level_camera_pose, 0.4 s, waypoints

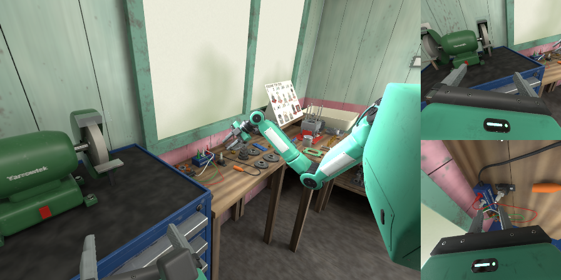R 90 420 908, -66 74 11, 49 55 -68, 36. L -111 256 207, -54 7 84, 81 34 48, 110. Base. Camera 539, 0 40 92, 100 -1 0
R523605477434574511549555432036 L472564302446507584581534548110 B500500500

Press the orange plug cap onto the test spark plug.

R529605471440579516573561470036
